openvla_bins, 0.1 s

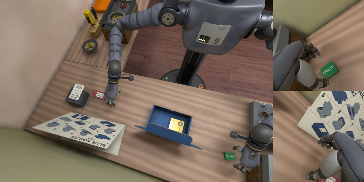R -130 45 883, 4 37 93, -33 88 -34, 85, tips 15 -2 125, 21 98 126, 4 97 125, -13 98 121, -28 99 105. L 522 348 721, 11 39 92, 16 -92 37, 66, tips 15 -6 124, 21 -87 125, 4 -87 125, -12 -88 122, -28 -90 109. Base. Camera 929, -11 -39 -91

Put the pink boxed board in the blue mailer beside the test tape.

112 122 133 128 127 128 215 128 128 128 128 127 129 128 128 128 128 127 128 128 127 128 128 128 128 128 128 128 177 128 128 128 128 128 128 128 128 128 128 128 128 128 128 128 128 128 128
